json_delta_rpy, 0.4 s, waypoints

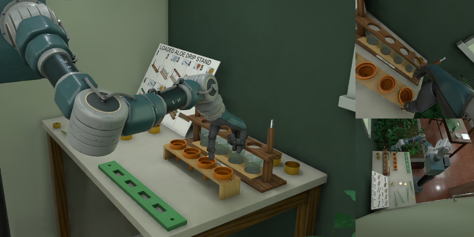R 499 -325 118, -1 0 -100, 99 11 -1, 72, tips 15 3 125, 24 90 126, 6 90 125, -10 40 66, -21 39 60. Base. Camera -91 -1174 595, 43 83 -35, 89 -46 1

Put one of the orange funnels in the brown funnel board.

{"arm": {"position": {"x": -6.7, "y": -9.7, "z": -22.7}, "rotation": {"roll": 0.0, "pitch": 0.2, "yaw": -0.1}, "thumb": {"thumb_x": 0.0, "thumb_y": 0.3, "thumb_z": 0.0}, "index": {"index_x": 0.0, "index_y": -0.5, "index_z": 0.0}, "middle": {"middle_x": 0.0, "middle_y": -0.5, "middle_z": 0.0}, "ring": {"ring_x": -0.1, "ring_y": 0.0, "ring_z": -0.5}, "little": {"little_x": 0.2, "little_y": -0.2, "little_z": 0.2}}, "base": {"forward": -0.1, "left": 0.2, "turn_left": 0.0}}
